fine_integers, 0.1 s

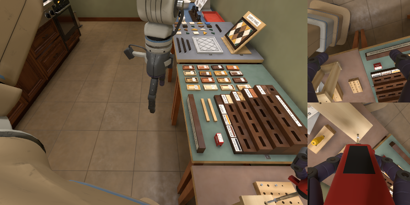R 286 -172 452, 0 1 -100, 34 94 1, 34, tips 0 -27 145, 0 24 146. L 361 195 422, -1 -1 -100, 96 28 -1, 100, tips 0 59 146, 0 -58 146. Base. Camera 84 41 738, 57 35 -74, 52 -86 0
28630,-17151,45198,-5368,-30954,-149,3441,0,-2674,14477,0,2427,14565,36112,19476,42224,-18900,-25090,136,10026,0,5859,14622,0,-5827,14608,0,0,0

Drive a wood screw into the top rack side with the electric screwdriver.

28637,-17115,45085,-5366,-30955,-158,1942,0,1228,12566,0,-2783,10962,36121,19499,42218,-18900,-25091,129,9988,0,5855,14627,0,-5791,14613,3,5,2
